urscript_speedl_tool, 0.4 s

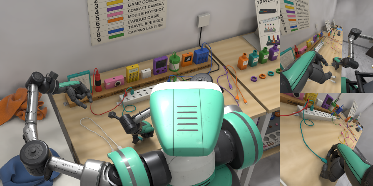R 11 1317 1144, 0 100 0, 61 0 79, 14, tips 18 26 106, 18 68 108, 6 43 74, -10 40 66, -22 39 60. L -206 1072 1120, 63 68 -37, -51 1 -86, 11, tips 15 -28 124, 15 -65 125, 6 -43 75, -10 -40 66, -22 -40 59. Base. Camera 1324, 0 67 74, 100 -1 0

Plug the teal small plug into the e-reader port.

speedl(in_tool([0.002, 0.000, 0.027, 0.00, 0.00, 0.00]), a=5) # right
rq_move(218) # right
set_thumb([0.000, 0.000, 0.000]) # right
set_index([0.000, 0.000, 0.000]) # right
set_middle([0.000, 0.000, 0.000]) # right
set_ring([0.000, 0.000, 0.000]) # right
set_little([0.000, 0.000, 0.000]) # right
speedl(in_tool([0.000, 0.000, 0.000, 0.00, 0.00, 0.00]), a=5) # left
rq_move(224) # left
set_thumb([0.000, 0.000, 0.000]) # left
set_index([0.000, 0.000, 0.000]) # left
set_middle([0.000, 0.000, 0.000]) # left
set_ring([0.000, 0.000, 0.000]) # left
set_little([0.000, 0.000, 0.000]) # left
set_base([0.000, 0.000, 0.000])
